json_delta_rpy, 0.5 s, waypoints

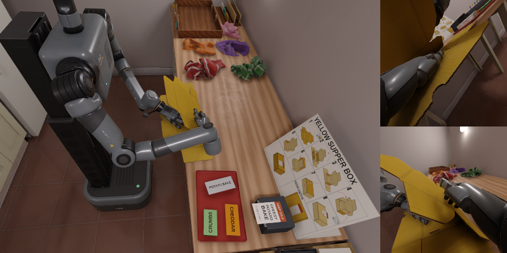R 490 -94 892, -53 51 -68, 52 83 21, 0, tips 67 95 79, 27 81 104, 6 82 111, -16 79 106. L 421 -9 770, 37 -19 -91, -80 44 -42, 28, tips 58 -103 74, 33 -143 96, 6 -153 101, -22 -144 96. Base. Camera 368 -780 1743, 10 62 -78, 99 -8 6

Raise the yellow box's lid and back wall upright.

{"right": {"position": {"x": 7.8, "y": -1.8, "z": 49.4}, "rotation": {"roll": 10.3, "pitch": 18.5, "yaw": -1.2}, "thumb": {"thumb_x": 0.1, "thumb_y": -0.1, "thumb_z": 0.0}, "index": {"index_x": -0.1, "index_y": 0.2, "index_z": 0.4}, "middle": {"middle_x": 0.0, "middle_y": 1.5, "middle_z": -0.5}, "ring": {"ring_x": 0.2, "ring_y": -0.5, "ring_z": -0.4}}, "left": {"position": {"x": -0.1, "y": 1.7, "z": -5.1}, "rotation": {"roll": 0.7, "pitch": 1.4, "yaw": 0.5}, "grip": 0.14, "thumb": {"thumb_x": 0.2, "thumb_y": -0.1, "thumb_z": 0.1}, "index": {"index_x": -1.0, "index_y": 1.4, "index_z": 2.6}, "middle": {"middle_x": 0.0, "middle_y": 5.6, "middle_z": 6.1}, "ring": {"ring_x": 0.1, "ring_y": -0.4, "ring_z": 0.8}}}
